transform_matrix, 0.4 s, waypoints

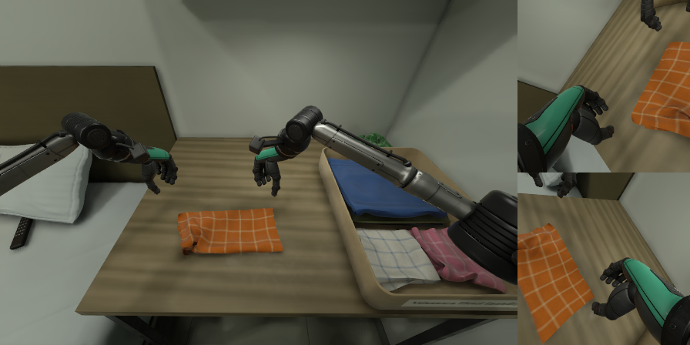R 555 -24 889, -20 -2 -98, 81 55 -18, 47, tips 15 16 124, 21 78 126, 4 78 126, -13 78 122, -28 81 109. L 552 260 899, -8 4 -100, -90 43 9, 31, tips 15 -24 124, 21 -70 125, 4 -70 125, -13 -71 122, -27 -73 110. Base. Head 0 32. Camera 155 0 1283, 76 0 -65, 0 -100 0
right matrix: -0.546 0.814 -0.200 0.555 0.833 0.553 -0.023 -0.024 0.092 -0.179 -0.980 0.889; gripper: 0.047; thumb: 0.015 0.016 0.124; index: 0.021 0.078 0.126; middle: 0.004 0.078 0.126; ring: -0.013 0.078 0.122; little: -0.028 0.081 0.109
left matrix: -0.430 -0.899 -0.083 0.552 -0.903 0.428 0.042 0.260 -0.002 0.093 -0.996 0.899; gripper: 0.031; thumb: 0.015 -0.024 0.124; index: 0.021 -0.070 0.125; middle: 0.004 -0.070 0.125; ring: -0.013 -0.071 0.122; little: -0.027 -0.073 0.110
base: 0.000 0.000 0.000
head: 0.000 0.559

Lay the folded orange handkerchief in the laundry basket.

right matrix: -0.751 0.647 -0.131 0.536 0.656 0.754 -0.032 0.005 0.078 -0.110 -0.991 0.882; gripper: 0.051; thumb: 0.015 0.013 0.124; index: 0.021 0.081 0.126; middle: 0.004 0.080 0.126; ring: -0.013 0.082 0.122; little: -0.028 0.083 0.109
left matrix: -0.487 -0.873 -0.045 0.548 -0.872 0.488 -0.036 0.274 0.053 0.022 -0.998 0.903; index: 0.021 -0.069 0.125
